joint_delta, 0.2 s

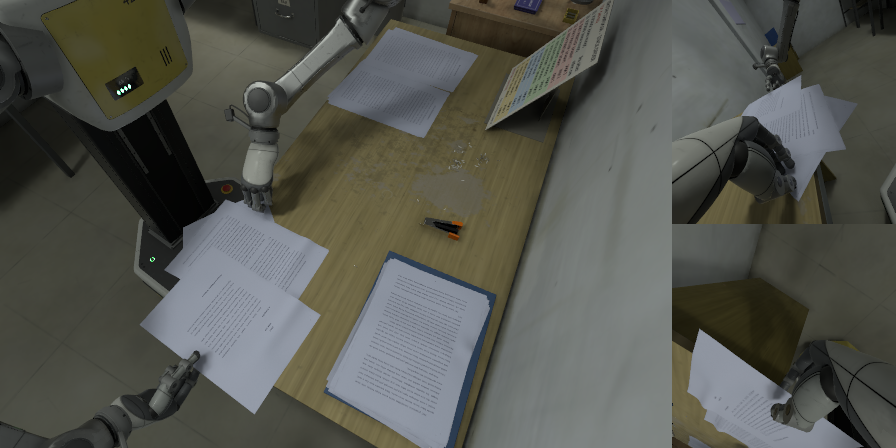R joints 35 74 -76 76 -26 62 -124, 515 -343 1, -3 100 0, 0 0 -100, 9, tips 16 33 134, 17 69 135, 7 47 80, -11 44 71. L joints 83 44 -126 137 -6 -46 95, 376 4 17, 2 -5 -100, -45 89 -6, 8, tips 16 -38 135, 26 -63 135, 6 -62 136, -10 -44 71. Torso joints 637. Base. Camera 829 -322 761, -30 43 -85, 82 57 0

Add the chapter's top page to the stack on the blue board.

R500500500504499497503493t501505500i500496500m500500500r500500501 L494500500496495499501507t499506502i500500500m500500500r500500500 B500500500
